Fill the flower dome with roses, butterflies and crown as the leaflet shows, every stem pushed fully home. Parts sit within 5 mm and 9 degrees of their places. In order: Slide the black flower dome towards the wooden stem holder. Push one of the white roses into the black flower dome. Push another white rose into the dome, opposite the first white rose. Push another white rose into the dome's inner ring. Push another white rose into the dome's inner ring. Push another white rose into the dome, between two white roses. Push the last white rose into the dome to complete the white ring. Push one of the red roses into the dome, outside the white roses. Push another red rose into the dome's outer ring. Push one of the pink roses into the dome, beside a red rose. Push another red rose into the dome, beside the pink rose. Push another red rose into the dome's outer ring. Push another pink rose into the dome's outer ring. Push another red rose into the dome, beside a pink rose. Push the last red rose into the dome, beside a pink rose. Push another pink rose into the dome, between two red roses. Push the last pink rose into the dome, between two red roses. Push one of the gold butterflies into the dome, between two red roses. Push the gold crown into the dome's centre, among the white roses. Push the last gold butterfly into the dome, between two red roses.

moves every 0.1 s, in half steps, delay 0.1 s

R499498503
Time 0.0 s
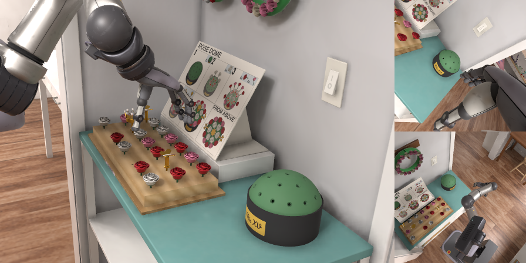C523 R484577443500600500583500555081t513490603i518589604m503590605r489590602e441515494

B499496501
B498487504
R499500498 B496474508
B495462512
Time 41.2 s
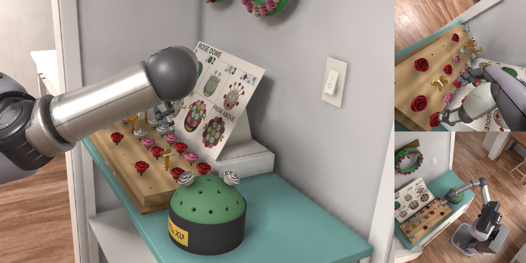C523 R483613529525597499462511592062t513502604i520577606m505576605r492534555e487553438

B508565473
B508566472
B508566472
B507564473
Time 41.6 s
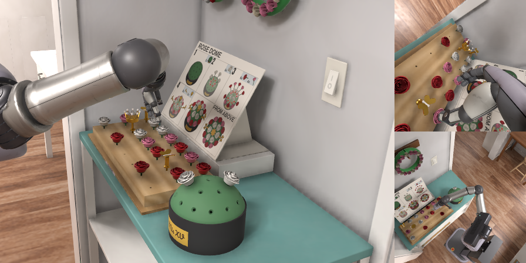C523 R473613547525597496471511595062t513502604i520577606m505576605r492534555e470553454

B507559475
B506553477
B505547480
B504539484
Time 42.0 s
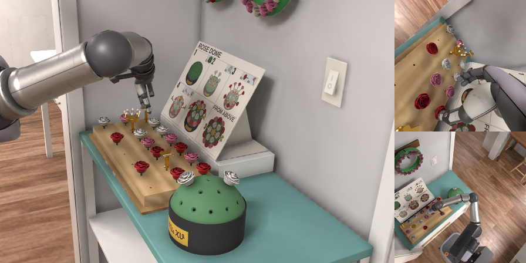C523 R466613563525597494479511597062t513502604i520577606m505576605r492534555e456553471

B503529488
B502519492
B501509496
hold
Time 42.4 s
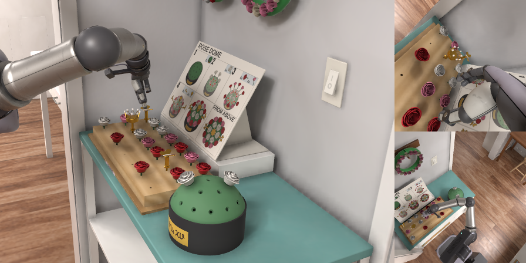C523 R463613572524597493482511598062t513502604i520577606m505576605r492534555e450553480

hold
hold
hold
hold
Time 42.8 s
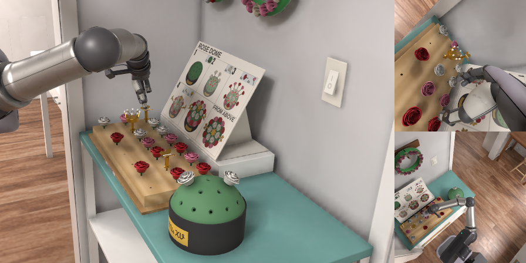C523 R463613571524597494483511598062t513502604i520577606m505576605r492534555e449553480

hold
hold
R506506521502506506500
R514516546506512510500
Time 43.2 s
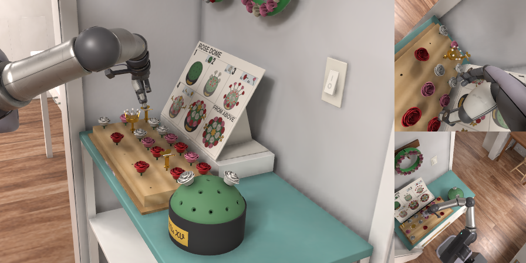C523 R463613571524597493483511598062t513502604i520577606m505576605r492534555e449553480

R524526575509518516500
R531534593509518518500
R536544604508520519500
R539552607508520519500
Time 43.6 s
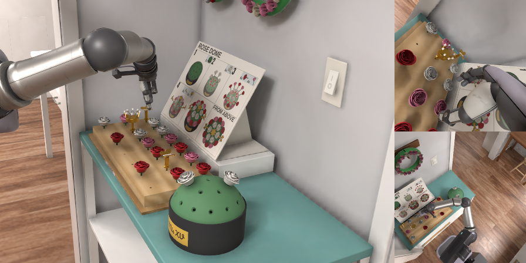C523 R467617582515599496491506599062t513501604i520577606m505576605r492534555e452556490

R536562600508520519500
R529572583507520517500e505572582
R517574553505514511500
R507568527504508505500
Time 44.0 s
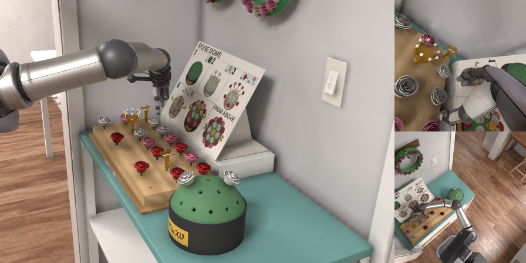C523 R474628600503600498503502600062t513501604i520577606m505576605r492534555e454566508

R501542508503504501500
hold
R498504501
hold
